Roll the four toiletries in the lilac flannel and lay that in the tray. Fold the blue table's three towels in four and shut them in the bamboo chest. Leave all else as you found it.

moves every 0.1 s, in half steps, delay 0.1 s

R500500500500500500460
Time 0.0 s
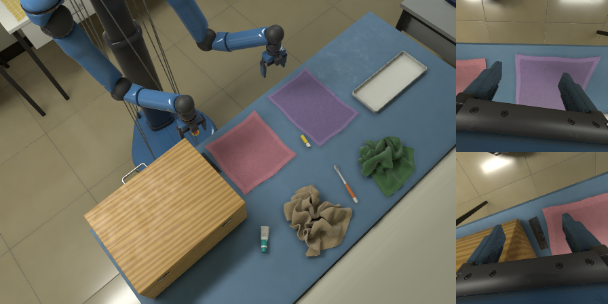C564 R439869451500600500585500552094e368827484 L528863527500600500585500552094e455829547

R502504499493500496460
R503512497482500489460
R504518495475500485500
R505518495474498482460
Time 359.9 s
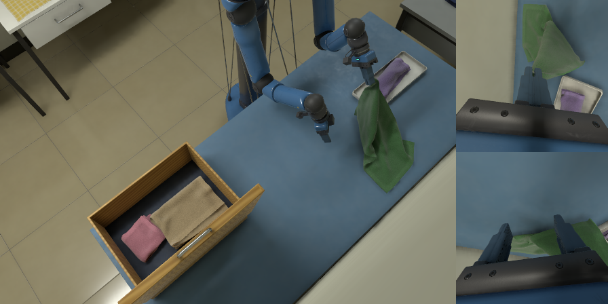C564 R584873449537593493515502599070e516856506 L623828481537572441457569558003e589852560

R489498501502506494500 L504424478484496491500
R489498501 L503428480484496491500
R492498500501502498500 L501454488490498493500
hold
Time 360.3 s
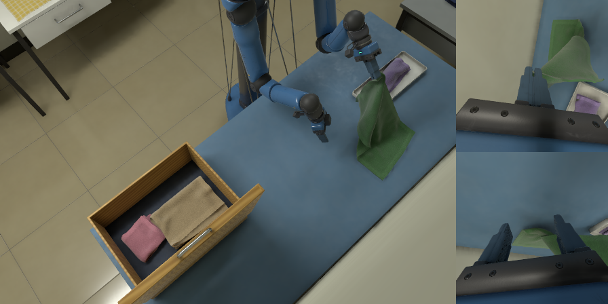C564 R581872449540591493518500598070e514857507 L624813476543562434460578548003e590848551

hold
hold
hold
hold
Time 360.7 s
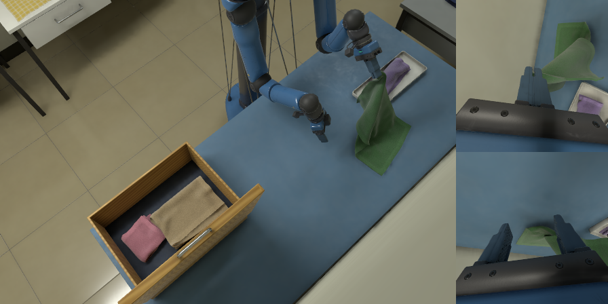C564 R581872449540591493518500598070e514857507 L624812476543561434461579548003e590847551

hold
hold
hold
hold
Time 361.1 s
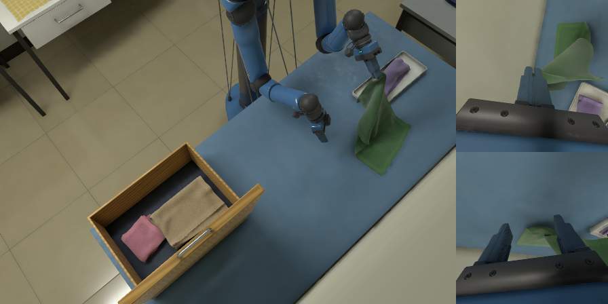C564 R581872449540591493518500598070e514857507 L624812476543561434461579548003e590847551

hold
hold
hold
hold
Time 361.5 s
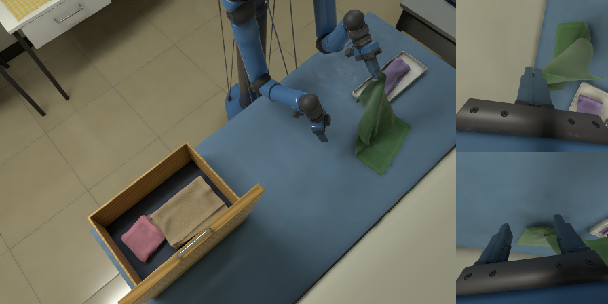C564 R581872449540591493518500598070e514857507 L624812476543561434461579548003e590847551

hold
hold
hold
hold
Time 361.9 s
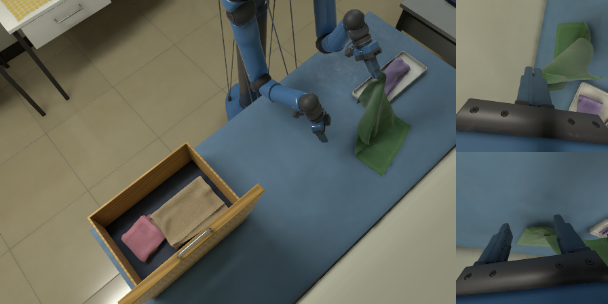C564 R581872449540591493518500598070e514857507 L624812476543561434461579548003e590847551

hold
hold
hold
hold
R508496523497506489497
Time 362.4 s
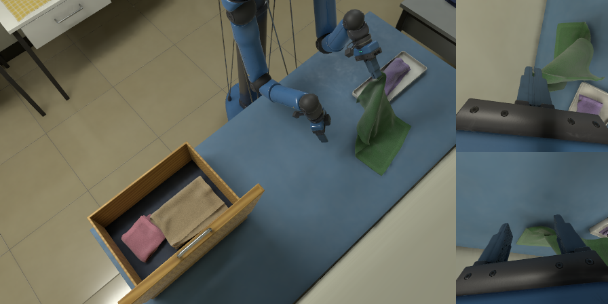C564 R581872449540591493518500598070e514857507 L624812476543561434461579548003e590847551

R516492546495510480493
R518490557494510478500
R518490555494510476496
R519490553494512476500
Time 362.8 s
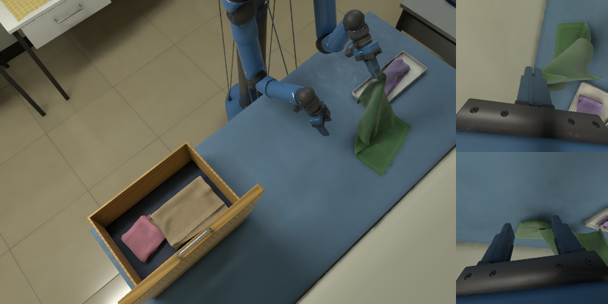C564 R584871456549586487524501597063e508860516 L624812476543562434461579548003e590847551

R519490553494512478496
R523492552494510478500
R525494551494510476500
R532498550492512475500
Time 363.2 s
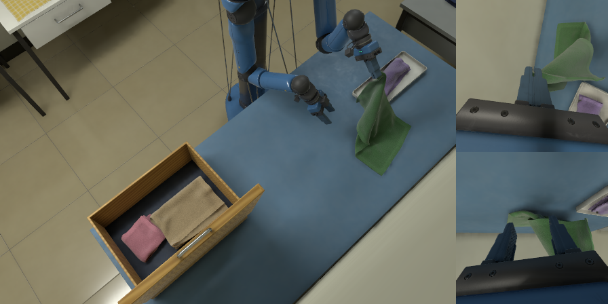C564 R589869468562575478532501595055e498862527 L624812476543561434461579548003e590847551

R538500550490512476496
R544502550488510476500
R549504549488510476500
R549504549490510476500
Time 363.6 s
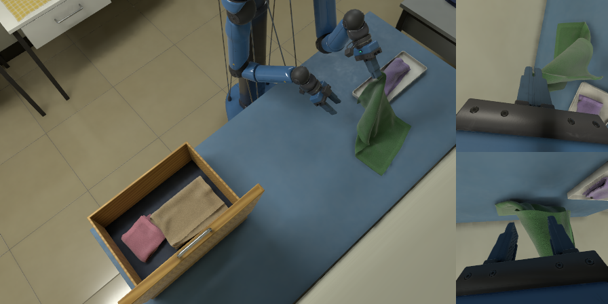C564 R597869479572561467541501591051e489861533 L624812476543561434461579548003e590847551

R547504546490510476495
R549504541489512474500
R549504534490510476500
R550508520494506486500
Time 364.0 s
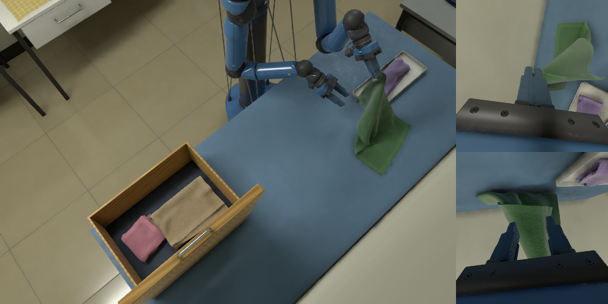C564 R608870489578544456549501587046e486861532 L624812476543561434461579548003e590847551

R548512507
R529510502
hold
hold
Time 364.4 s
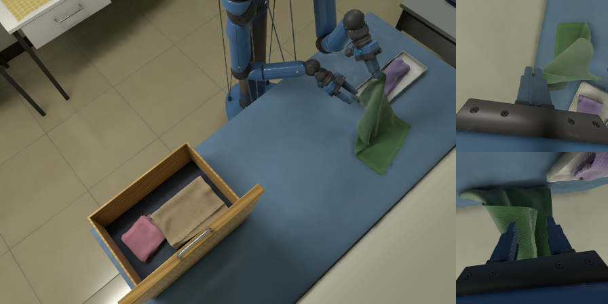C564 R617872491580537453551500586046e492862530 L624812476543562434461579548003e590847551

R498498499
hold
hold
hold
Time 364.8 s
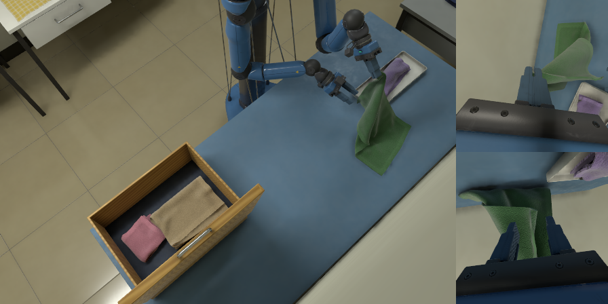C564 R617872491580537453551500586046e492862530 L624812476543561434461579548003e590847551

hold
hold
hold
hold
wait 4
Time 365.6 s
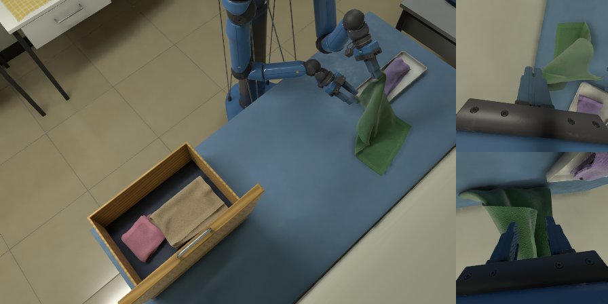C564 R617872491580538453551500586046e492862530 L624812476543561434461579548003e590847551

hold
R525510486
R545520471500500500490
R542518474
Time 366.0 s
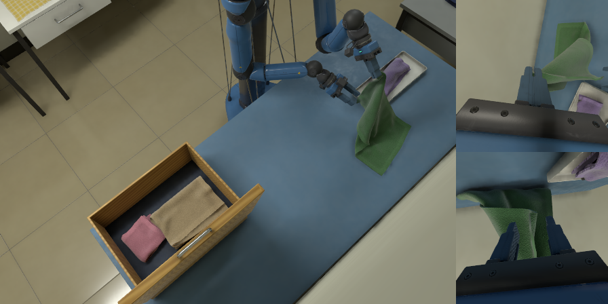C564 R621874489580537453551500586046e494862530 L623812476543561434461579548003e590847551

R527512485
R512506493
hold
hold
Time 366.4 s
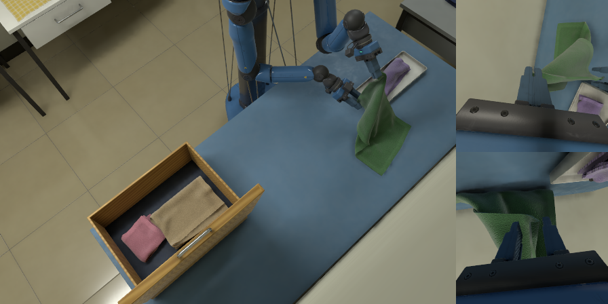C564 R626876486580538453551500586036e501862529 L624812476543562434461579548003e590847551

R498498501500500500478
R500500500
hold
hold
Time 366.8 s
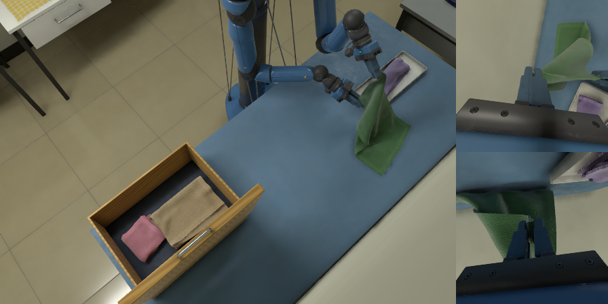C564 R626876486580538453551500586014e501862529 L624812476543561434461579548003e590847551

R499498502500500500493
R499498502500500500493
hold
hold
hold
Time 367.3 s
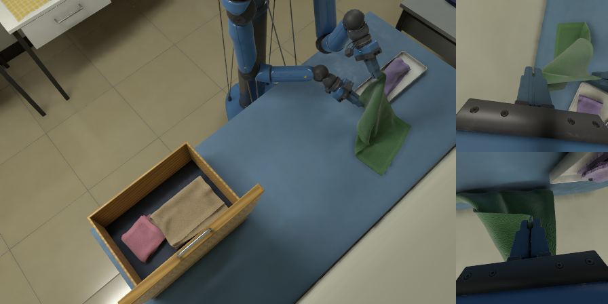C564 R626876486580538453551500586007e501862529 L624812476543561434461579548003e590847551

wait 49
R478504475490496508500 L504500501497500497500
R456506450479494515500 L506500500495500496500
R446502441474494518500 L506500500495500496500
R446496441474494518500 L506498500495500496500
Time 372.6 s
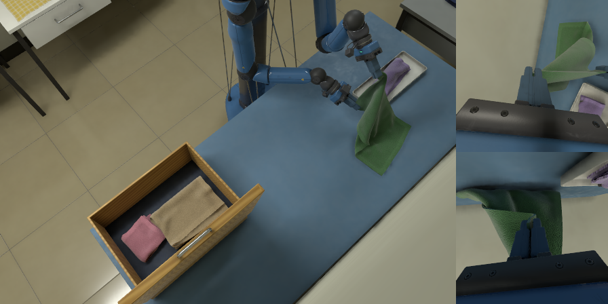C564 R621877481579538452549509587007e498862529 L625813476544560433462580546003e590848552

R448488442474494518500 L508498500495500496500
R450482442474494518500 L509498498495500495500
R451476445474494520500 L509498498495502495500
R451472445474494520500 L508498500493502496500
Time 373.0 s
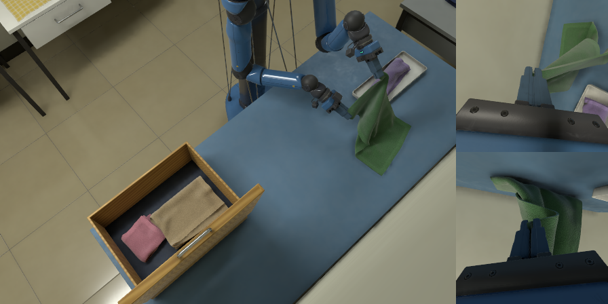C564 R610875468576539448541532585007e493862531 L626812476545556431464582544003e590849554

R453458445474494520500 L508488500493500496500
R456444450474494518500 L508478500495500495500
R465444461479494515500 L506474500495500495500
R473450470484496512500 L506474500
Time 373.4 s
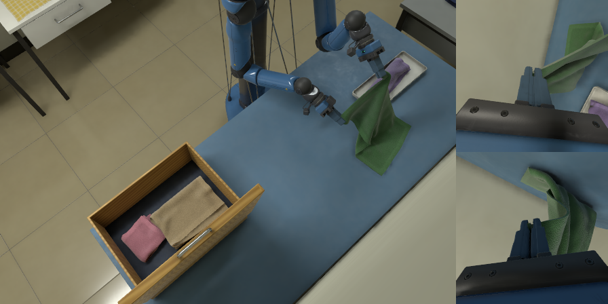C564 R599865457573540444531554579007e492862532 L628811475546553428467585541003e590849555

R478452473487498509500 L506472502497500497500
R480454476487498509500 L506472502497500497500
R481454478487498511500 L506472502
R481450478487498511500 L508472502497498495500
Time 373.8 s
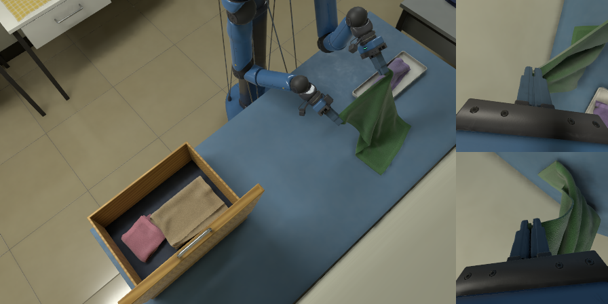C564 R594854451572539442524564573007e494862531 L629806475545550427468586539003e592848552

R482450476487498509500 L508474502495498495500
R482450476487498509500 L508472502
R483446479487498509500 L508472502497498495500
R484446481487496509500 L508472502497498495500
